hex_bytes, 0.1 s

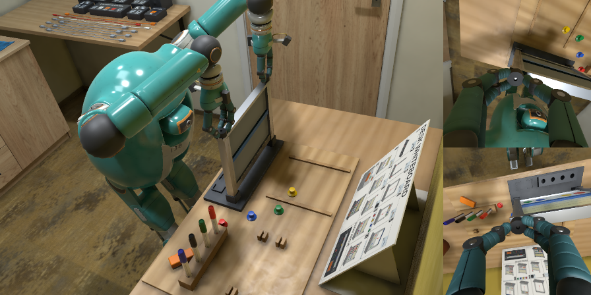R -98 676 856, 0 100 1, 58 -1 81, 17, tips 0 -18 145, 12 15 146, -12 18 147. L 38 677 1104, -2 100 1, -25 1 -97, 17, tips 0 17 145, 12 -18 146, -12 -17 146. Base. Camera 980, -9 65 75, 99 14 0

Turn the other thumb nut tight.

8008008007F97FAA65FBD80080080080080080080080080080B7FC8028117F588BFBE80084D8268007C08198007C2819800800800
